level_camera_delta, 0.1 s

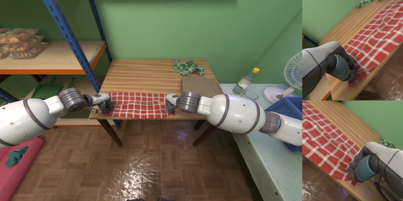R 119 592 393, -1 100 0, -20 0 98, 0, tips 21 45 154, 31 61 155, 11 63 155. L -283 592 397, 0 100 0, -35 0 -94, 0, tips 21 -46 154, 29 -65 155, 3 -60 154. Base. Head 0 52. Camera 1385, 0 78 62, 100 0 0

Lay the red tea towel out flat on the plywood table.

R500503500500500500500t504528489i498487494m496492495 L500502500500500500501t504472488i500515493m503503496
